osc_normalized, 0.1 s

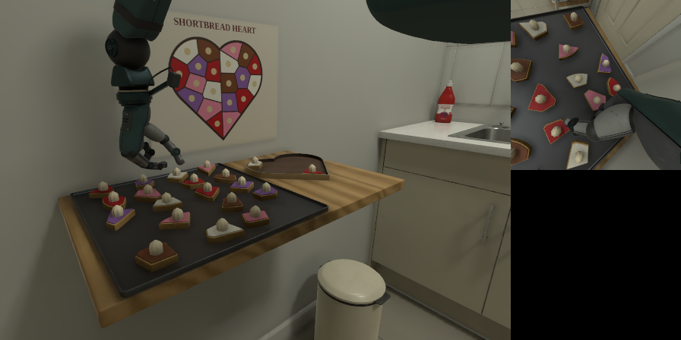R 598 121 59, 10 -59 -80, -13 79 -60, 0, tips 58 27 118, 20 43 118, 5 40 64. Base. Camera 26 406 234, 68 -68 -30, -71 -71 -1

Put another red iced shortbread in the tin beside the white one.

[0.004, 0.151, 0.000, -0.001, 0.002, 0.060, 1.00, 0.000, 0.000, 0.000, 0.000, 0.000, 0.000, 0.000, 0.000, 0.000, 0.000, 0.000, 0.000]
